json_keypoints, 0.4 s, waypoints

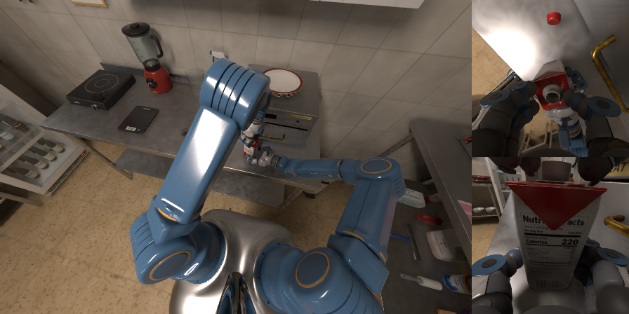R 507 43 43, 33 92 -21, 94 -34 0, 50, tips 0 -38 116, 16 35 117, -15 35 117. L 510 57 146, -6 4 -100, 82 -57 -7, 32, tips 0 28 116, 15 -26 117, -15 -27 117. Camera 47 17 729, 51 13 -85, 25 -97 0
{"right": {"points": [467.2, -67.1, 67.7, 474.5, 55.1, 42.8, 540.1, 31.3, 43.0], "thumb": [0.0, -37.7, 115.6], "index": [15.5, 34.6, 117.3], "middle": [-15.0, 34.8, 117.3]}, "left": {"points": [516.5, 51.8, 266.0, 531.0, 41.9, 144.4, 488.2, 71.4, 148.1], "thumb": [0.0, 28.3, 115.8], "index": [15.5, -26.3, 117.4], "middle": [-15.4, -26.6, 117.2]}}

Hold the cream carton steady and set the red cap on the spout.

{"right": {"points": [467.1, -66.9, 67.2, 481.5, 52.8, 42.3, 533.0, 34.1, 42.4], "thumb": [0.0, -29.2, 113.3], "index": [15.1, 27.2, 115.5], "middle": [-15.4, 27.4, 115.5]}, "left": {"points": [513.7, 52.6, 268.7, 527.9, 42.8, 147.1, 485.3, 72.1, 150.8], "thumb": [0.0, 28.8, 115.5], "index": [15.1, -26.2, 117.4], "middle": [-15.3, -26.2, 117.6]}}
